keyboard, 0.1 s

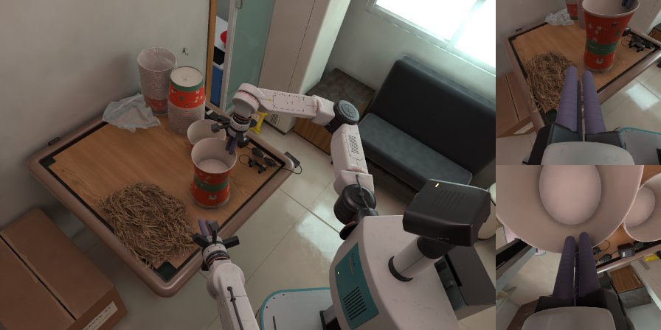R 78 1035 847, -13 99 -10, -91 -8 41, 10. L 0 1022 522, -28 39 88, 92 -13 36, 12. Camera 1278, 11 79 60, 99 -14 0

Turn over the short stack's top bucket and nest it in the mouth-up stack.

R> r3 x4
